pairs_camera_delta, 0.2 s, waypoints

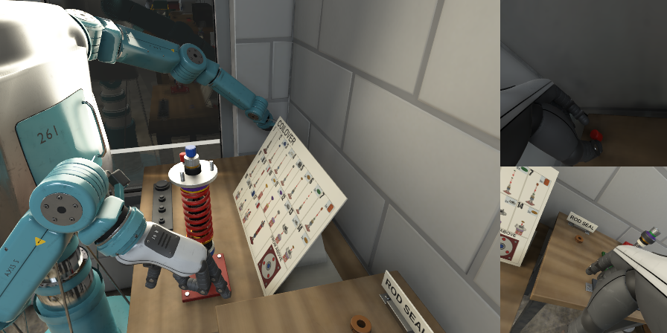R -94 183 492, 2 78 62, 99 8 -14, 72, tips 15 -12 123, 16 105 124, 6 44 74. L 112 -70 1286, 9 89 45, -56 42 -71, 16, tips 15 -25 124, 15 -69 126, 6 -44 74. Base. Camera 1329, 0 -86 -51

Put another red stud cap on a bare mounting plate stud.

R: grip=-1 thumb thumb_x=+0 thumb_y=+0 thumb_z=+0 index index_x=+0 index_y=+0 index_z=+0 middle middle_x=+0 middle_y=+0 middle_z=+0 | L: position x=+1 y=+13 z=+6 rotation rx=+0.1 ry=+0.0 rz=-0.1 grip=+1 thumb thumb_x=+0 thumb_y=+0 thumb_z=+0 index index_x=+0 index_y=+0 index_z=+0 middle middle_x=+0 middle_y=+0 middle_z=+1 | base forward=+0 left=+0 turn_left=+0.0
